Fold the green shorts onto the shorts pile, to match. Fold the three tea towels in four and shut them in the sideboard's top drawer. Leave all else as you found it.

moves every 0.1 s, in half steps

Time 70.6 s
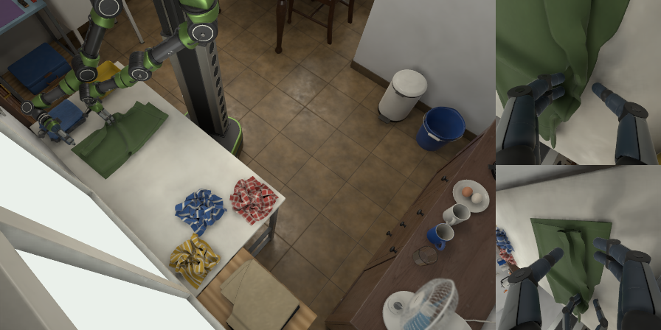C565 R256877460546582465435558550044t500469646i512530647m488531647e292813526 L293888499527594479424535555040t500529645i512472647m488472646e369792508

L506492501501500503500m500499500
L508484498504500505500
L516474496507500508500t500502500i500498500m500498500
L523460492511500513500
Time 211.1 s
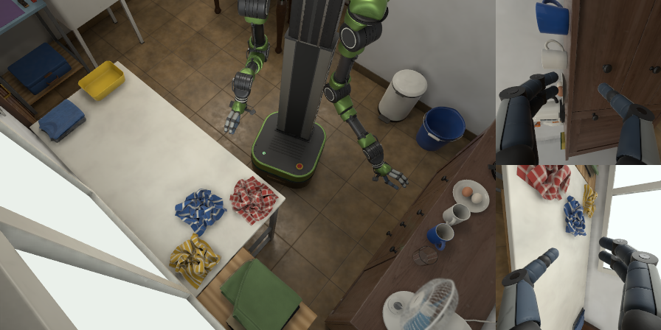C565 R467842452465547419481412457060t500461645i512539647m488538646e502834567 L676900403571521433485598514060t500539646i512462647m488462646e595837505

R501552503e498554499 L499552502e500554500
R501552503e500554500 L499552502e500554500
R499554502e500554500 L499552502e500554500
R499552502e500554500 L499552502e500554500
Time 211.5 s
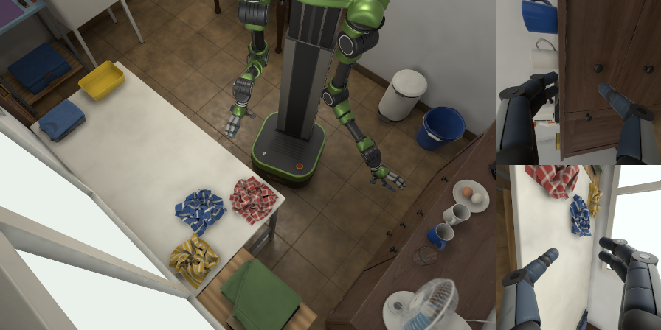C565 R467851452465547419481412457060t500461645i512539647m488538646e502843567 L676909403571521433485598514060t500539646i512462647m488462646e595846505

R499554502e500554500 L502552501e500554500
R501552503e498554499 L502552501e500554500
R501552503e498554499 L502552501e500554500
R501552503e498554499 L499552502e500554500
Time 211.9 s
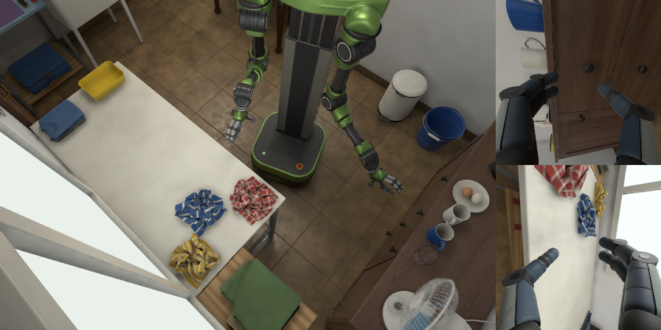C565 R467860452465547419481412457060t500461645i512539647m488538646e502852567 L676918403571521433485598514060t500539646i512462647m488462646e595855505

R499550502e499554497 L499548502e499554502
R499544502e499556495 L499542502e498554503
R499532502e498548492 L499532502e498546503
hold
